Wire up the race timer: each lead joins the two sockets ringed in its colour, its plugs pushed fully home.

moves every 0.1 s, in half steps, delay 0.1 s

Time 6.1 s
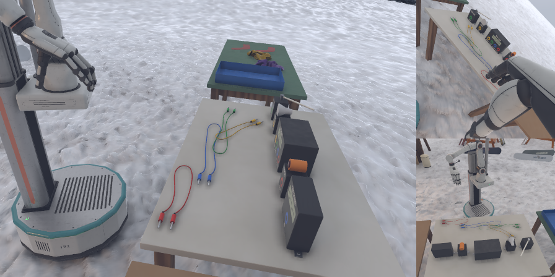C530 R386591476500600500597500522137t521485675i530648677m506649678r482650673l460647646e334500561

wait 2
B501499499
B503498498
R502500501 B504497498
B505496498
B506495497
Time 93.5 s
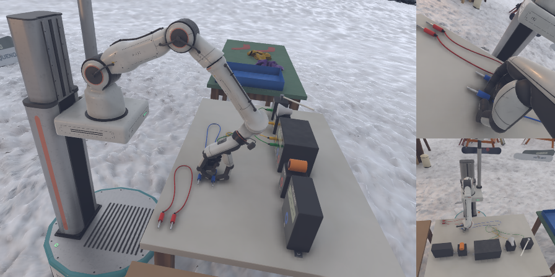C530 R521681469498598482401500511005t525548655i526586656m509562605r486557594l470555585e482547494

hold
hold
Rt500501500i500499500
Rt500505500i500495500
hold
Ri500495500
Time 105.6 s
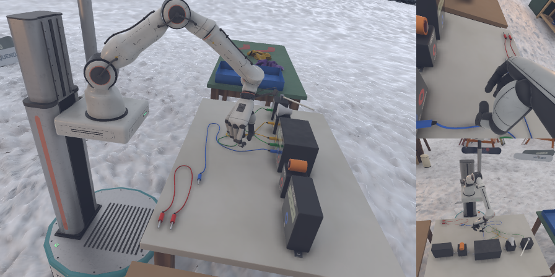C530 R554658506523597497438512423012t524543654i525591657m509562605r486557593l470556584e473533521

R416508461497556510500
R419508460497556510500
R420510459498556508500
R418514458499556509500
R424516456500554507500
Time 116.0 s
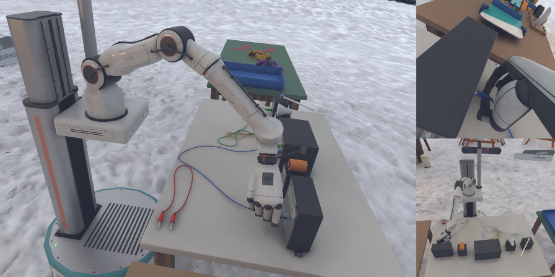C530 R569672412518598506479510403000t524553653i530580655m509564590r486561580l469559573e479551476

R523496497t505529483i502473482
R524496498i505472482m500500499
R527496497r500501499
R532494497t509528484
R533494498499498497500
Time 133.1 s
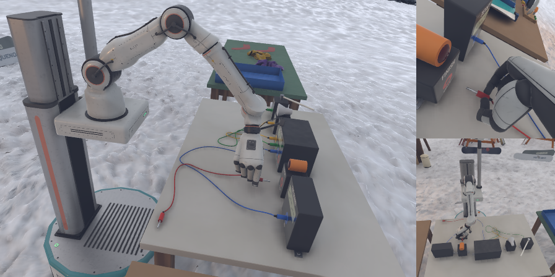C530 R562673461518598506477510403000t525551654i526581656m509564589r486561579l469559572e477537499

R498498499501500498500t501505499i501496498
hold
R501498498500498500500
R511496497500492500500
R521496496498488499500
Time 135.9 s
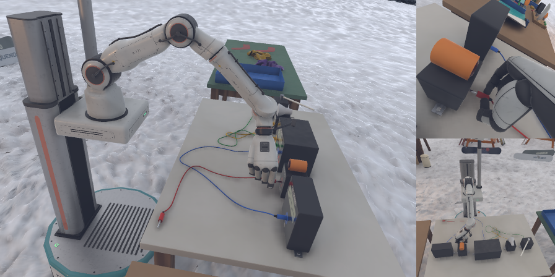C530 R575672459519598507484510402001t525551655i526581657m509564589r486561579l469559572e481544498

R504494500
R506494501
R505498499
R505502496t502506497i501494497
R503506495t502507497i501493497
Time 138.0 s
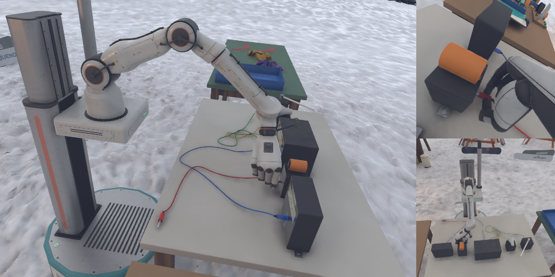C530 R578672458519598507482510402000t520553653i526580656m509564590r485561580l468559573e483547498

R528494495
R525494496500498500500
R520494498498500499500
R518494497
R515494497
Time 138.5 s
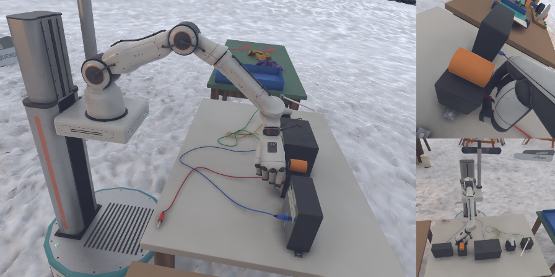C530 R582672458520598506481510402000t520553653i526580656m509564589r485561579l469559572e484550498

R518494497
R518494497501498498500
hold
hold
R513494498t509526486i506475484m500500499r500501499
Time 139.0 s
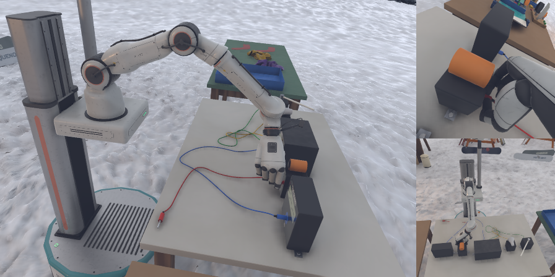C530 R582672458520598506481510402000t519553653i526580656m509564589r485561579l469559572e485551498

R505494499t508522489i505478487l500500499
R497494501t508518492i504482490m500501498r500501498l500501499
R493494500t507514494i503486492
R490496501t505511495i502489494
Rt505510496i502490495m500500501r500500501l501499501
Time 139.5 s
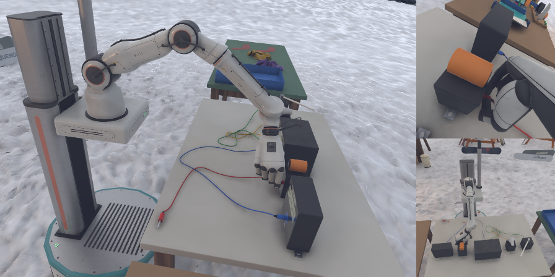C530 R582671458521598506482510402000t521552654i526580656m509565587r486562578l468560571e484549498

Rt504509496i502491495
Ri502492496m500499501
Rt502508496
Rt501505498i500495498
Rt500501500i500499500m500501500
Rt500499500i500501500
Rt500499500i500502500
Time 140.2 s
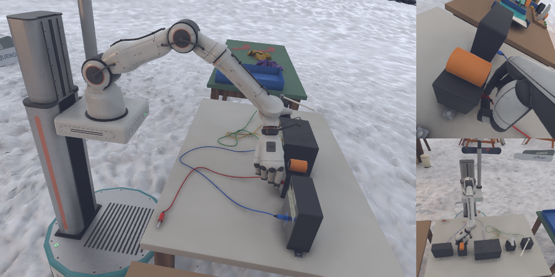C530 R581671458520598506482510402000t523551655i526580657m509564588r486561579l468559572e483548498

Rt499498499i499502499
R500498500t499497500i499503500
R500498500t500494500i499507500m500498505r500499502l500499502
Rt501496500i499505500m500497510r500500506l501497508
R496488500498500499500m500497510r500498506l501498505
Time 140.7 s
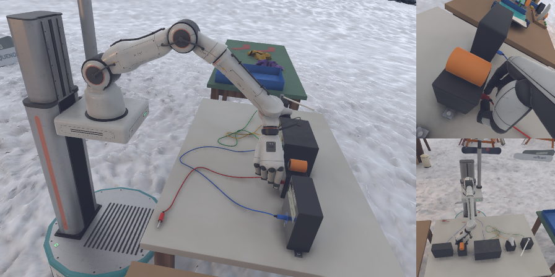C530 R581671458520598507482510402006t523547654i525585657m509564590r486561580l468559572e483548498

R493470500m499499510r500497509l502497505
R479454504m499500507r500497507l502498504
R458446506m500500503r500501504l501498504
R430452506500502500500t501498500i500502500m500501503r500500503
R403464500500506500500r500500502l500500502
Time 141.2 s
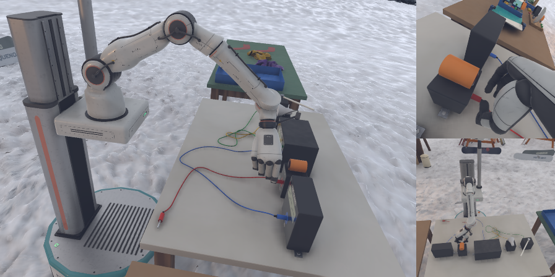C530 R576663459521598506482509402009t524545654i525589657m509561603r486558591l470555581e479540499

R388480491500520500500
R389492480499536502500m500500501r500499502l501501502
R393500473498548503500
R396502468497554505500l500501501
R401504468499554506500
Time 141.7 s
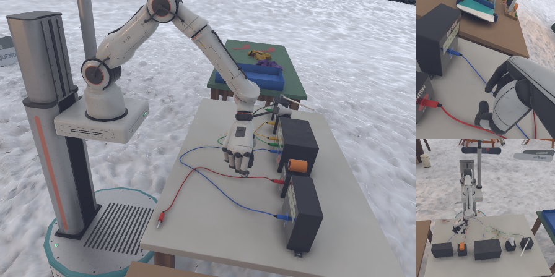C530 R548658455522597499459509409013t525543654i525591657m509562605r486557594l470555584e466525499

R402504466499556506500
R403506465497554505500
R403508465497554505500
R402508462500554504500
R405508461500556504500
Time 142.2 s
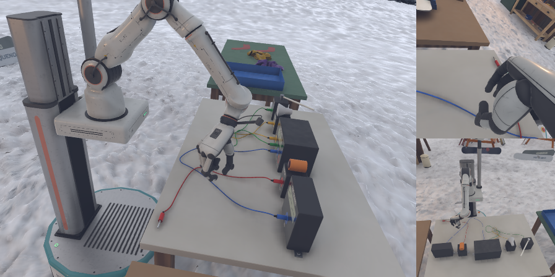C530 R522659445516598487420506440013t525543654i525591657m509562605r486557594l469555584e463523494

R403510460499556506500
R406514460500554507500
R408516459501554505500
R413518459500550504500
R419522460500542504500
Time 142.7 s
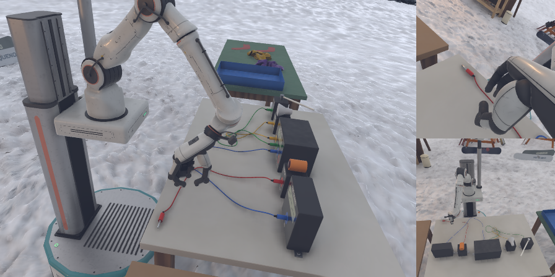C530 R495663434505598482401503488013t525543654i525591657m509562605r486557594l469555584e460524483

R428526461501530503500
R447528465502516501500
R464530470501506503500
R483522481499502502500
R492510493
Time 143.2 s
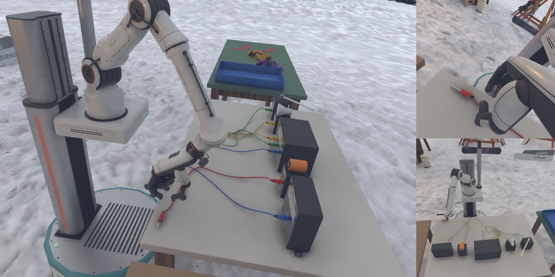C530 R479670423499599483401501512013t525543654i525591657m509562605r486557594l469555584e458528472

hold
hold
hold
hold
R497502489t499503500i500496500
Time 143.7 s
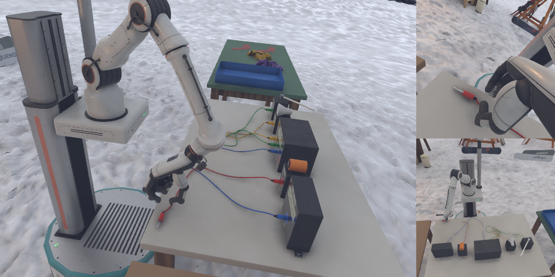C530 R478672422498598482401500512013t525543654i525591657m509562605r486557594l469555584e459529471

R493508475t499505500i500495500
R492518470
R491526472t501500500i500499499
R494530478t501501499i501497498m500500498r500500498l501500498
R495530488t500501501i500499500m500501500r499500500l501500500
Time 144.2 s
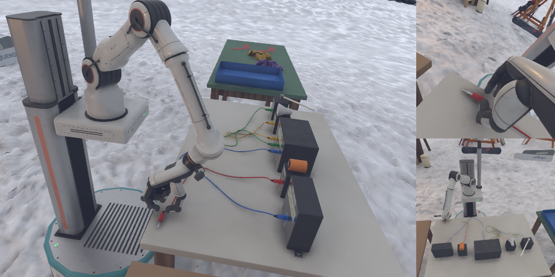C530 R476677415498598483401500512007t524546654i525587656m509562605r486557594l469555584e460532467

R499524495t500501500i500497500m500500499r500500499
R498518499t500501501i500500501m500500501r500500501
Rl500500501
hold
hold
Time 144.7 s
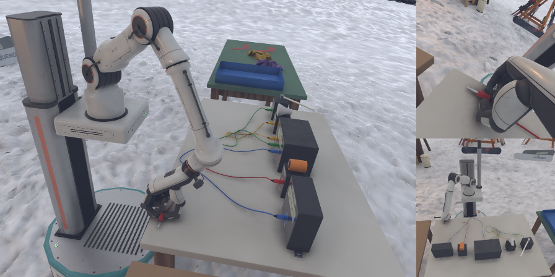C530 R476681414498598482401500512004t525548654i526585656m509562605r486557594l470555585e462537464

Rt500502500i500498500
R496502502t500504500i500495500
hold
R499502502t500499500i499500500
R499504502t500503498i500497498m500500499r500500498l501500498
Rt501507497i502493496m500500495r500500496l501500496
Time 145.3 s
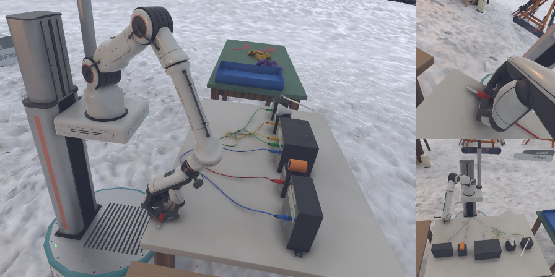C530 R476681414498598482401500512001t525550654i526583656m509562605r486557594l470555585e462536464

Rt501510496i502490495r500500496
Rm500500495r500500496l501501496
Rt501510496i501491496m500500496r500500496l501501496
Rm500500496r500500496
Rm500500496r500501496l500501497
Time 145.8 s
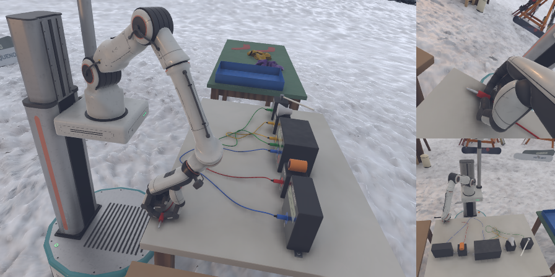C530 R476682414498598482401501512000t525552653i526581655m509562598r486557587l470556578e462537464

R499498502m500500496r500501496l500501497
R498484503m500500496r500501496l500501497
R501466505t501510496i502490496m500500496r499501496l500501497
R509448512
R518436522500498500500m500501497r499502498l500501498
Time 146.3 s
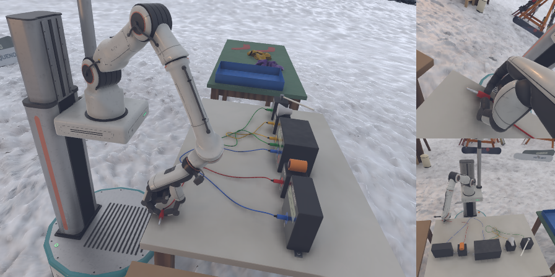C530 R477677415498598482401501512000t525552653i526581656m509562591r486558581l469558574e460534465

R534430541500492500500
R552432558501482498500
R565446572501470498500t502511496m500501500r500502499l500501500
R571462580499460497500
R576476585500456496500
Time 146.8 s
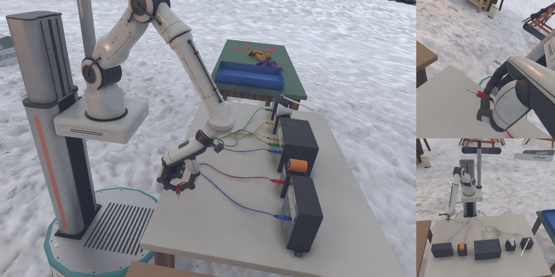C530 R490660429503598483400502494000t525552654i526581656m509563589r486560580l469559572e458524479

R576484585503454495500
R577490586503454495500
R577496586503454495500
R578502584506454494500
R577504583506454494500
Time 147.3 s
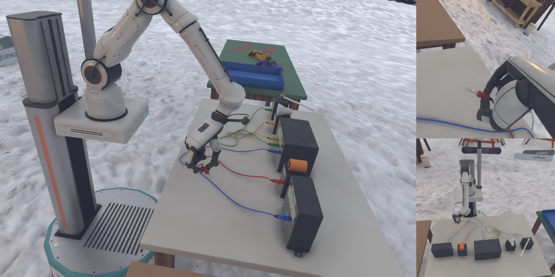C530 R512658454513598487412506452000t525552654i526581656m509564589r486561580l469560572e459519496

R578506582506452494500
R579506583506452494500
R580508578506454494500
R582512577506454494500
R583514576505454496500
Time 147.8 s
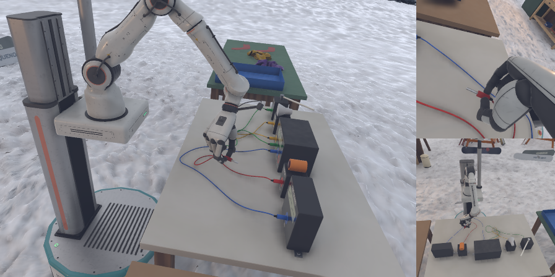C530 R534660477520598499441511420000t525552654i526581656m509564589r486561580l469560572e463521507

R586516575505454496500
R586520568506458497500
R582526559506462497500
R574528545505474496500
R564530532505484496500
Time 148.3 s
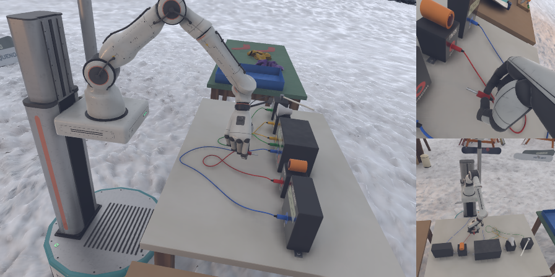C530 R557666497519598510476515404000t525552654i526581656m509564589r486561580l469560572e470529515

R553530517
R539526504502498497500
R520514498
R505504496
hold
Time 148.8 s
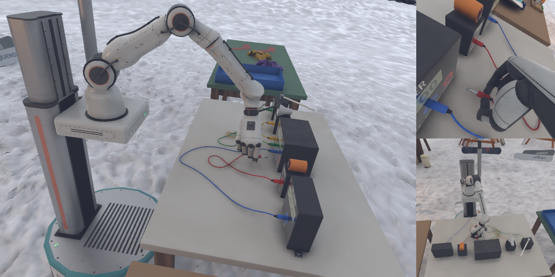C530 R568672501519597513481516403000t525552654i526581656m509564589r486561580l469560572e478538517

hold
hold
hold
R499498497
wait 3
R510496499500502500500
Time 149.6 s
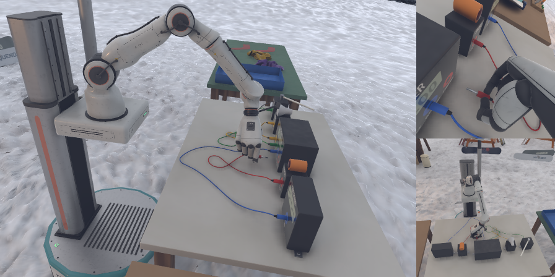C530 R568672501520597513481517403000t525552654i526581656m509564589r486561580l469560572e478538517

R523496497497504501500
R528496495497504501500
R528498495500502500500
R527498493
R525498493
